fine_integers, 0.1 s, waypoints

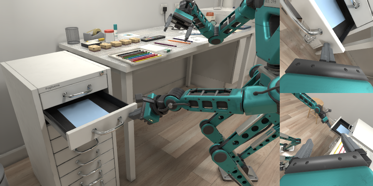R 433 -134 874, 32 80 -51, 90 -8 43, 94. L 618 165 614, 69 -44 -57, -15 -86 49, 0. Camera 559 859 1041, 4 -90 -43, -100 -4 -2
43277,-13377,87375,-16209,-18806,-13289,9400,61762,16479,61436,23968,756,10314,0

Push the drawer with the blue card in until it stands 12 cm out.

43291,-13382,87358,-16200,-18800,-13289,9400,65279,13019,61430,24293,480,9837,0
